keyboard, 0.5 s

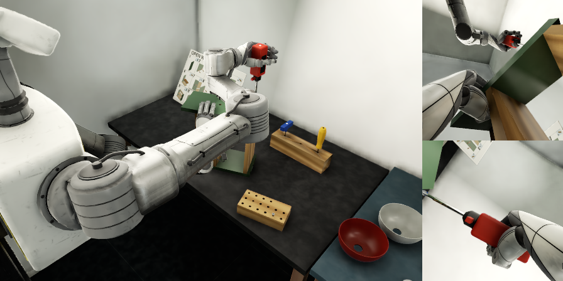R 221 482 1089, 99 13 -3, 3 -4 100, 0, tips 18 43 128, 24 56 131, 6 50 130, -11 56 129. L 1 710 1122, 11 -6 99, 3 100 6, 10, tips 18 -45 132, 28 -71 137, 7 -71 138, -11 -72 132. Base. Camera 1736, 0 61 79, 100 0 0

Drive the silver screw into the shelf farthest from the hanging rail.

R> f4 thumb 0 0 1 L> x10
